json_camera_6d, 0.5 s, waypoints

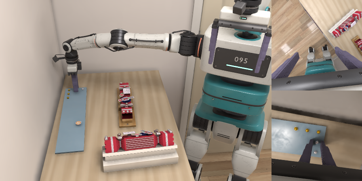R -337 -14 1531, 0 84 55, -12 -54 83, 26. L 305 -84 843, 0 83 55, -91 -23 35, 128. Base. Camera 856, 0 -83 -55
{"right": {"position": [-0.337, -0.014, 1.531], "rotation": [-0.993, 0.064, -0.102, -0.121, -0.544, 0.831], "gripper": 0.026}, "left": {"position": [0.305, -0.084, 0.843], "rotation": [-0.419, 0.503, -0.756, -0.908, -0.229, 0.351], "gripper": 0.128}, "base": [0.000, 0.000, 0.000]}

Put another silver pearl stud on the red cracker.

{"right": {"position": [-0.337, -0.013, 1.531], "rotation": [-0.993, 0.063, -0.103, -0.121, -0.543, 0.831], "gripper": 0.000}, "left": {"position": [0.305, -0.084, 0.842], "rotation": [-0.419, 0.503, -0.756, -0.908, -0.229, 0.351], "gripper": 0.128}, "base": [0.000, 0.000, 0.000]}
